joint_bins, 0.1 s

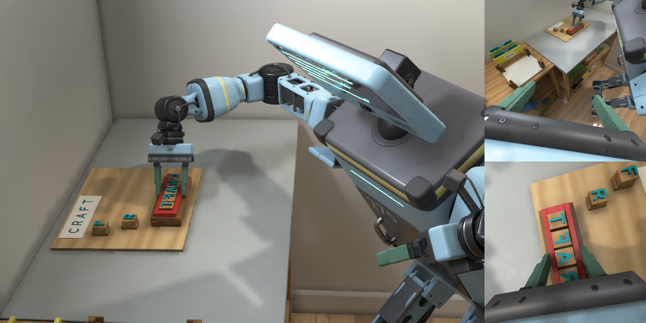R joints 138 99 -107 101 -71 74 -57, 418 -520 52, 24 37 -90, 84 -55 0, 55. L joints 45 89 29 118 -37 84 -50, 351 311 330, 18 -76 -62, -97 -3 -24, 110. Torso joints 325. Base. Camera 1004 1005 993, -41 -78 -47, -88 48 -4

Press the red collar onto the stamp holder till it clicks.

128 128 130 128 128 130 129 93 128 127 128 128 128 128 128 255 128 128 128 128
